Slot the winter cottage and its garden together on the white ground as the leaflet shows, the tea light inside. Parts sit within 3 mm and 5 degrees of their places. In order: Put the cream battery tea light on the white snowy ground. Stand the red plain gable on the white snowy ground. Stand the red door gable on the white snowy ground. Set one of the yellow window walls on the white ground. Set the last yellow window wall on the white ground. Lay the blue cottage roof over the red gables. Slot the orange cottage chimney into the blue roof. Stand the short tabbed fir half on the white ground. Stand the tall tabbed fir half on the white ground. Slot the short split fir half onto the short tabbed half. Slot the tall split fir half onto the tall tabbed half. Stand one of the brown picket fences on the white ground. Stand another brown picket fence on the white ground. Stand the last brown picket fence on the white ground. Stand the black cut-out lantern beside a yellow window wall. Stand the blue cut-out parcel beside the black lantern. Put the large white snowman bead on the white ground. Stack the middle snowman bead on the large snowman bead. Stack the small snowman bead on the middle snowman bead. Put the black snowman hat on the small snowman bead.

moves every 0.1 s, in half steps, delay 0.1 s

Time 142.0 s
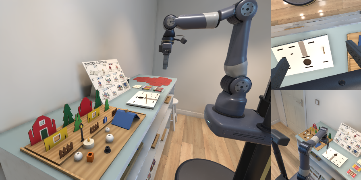C518 R542529439501600500472500404110e625457428

hold
B501503500
B505509500
R499500498 B510518500
B515528500
B519536500
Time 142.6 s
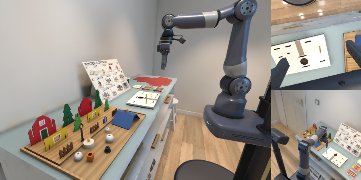C518 R540529436501600500472500404110e622457424

B523543500
B526549500
B529554500
B530557501
B531559501
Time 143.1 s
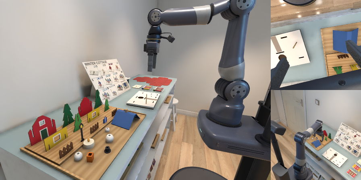C518 R520529416501600500472500404110e602457405

B531559500
B531557500
B529554500
R503498503 B527550500
B524545500
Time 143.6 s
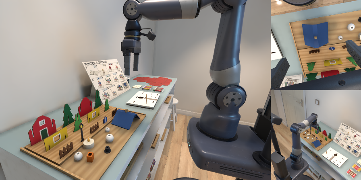C518 R493530387501600500472501404110e578457379

B520538500
B515529500
B511521500
B506512500
hold
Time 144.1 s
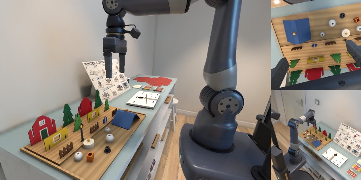C518 R480529374501600500472501404110e563457363

hold
hold
hold
E499500
E483501
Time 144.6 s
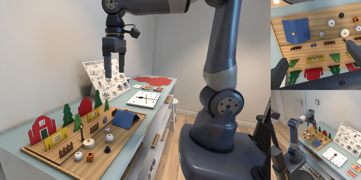C518 R480529373501600500472500404110e562457363

E456503
E430505
E418506
E430506
hold
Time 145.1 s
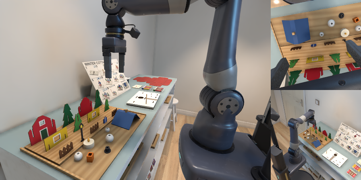C518 R480529374501600500472500404110e562457363

hold
hold
hold
hold
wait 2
R493516491500500500460
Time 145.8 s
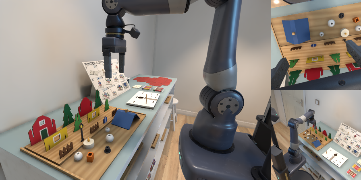C518 R480529374501600500472500404110e562457363

R483536478500500500460
R473550468500500500460
R469558463500500500460
R465566459500500500468
R463572456
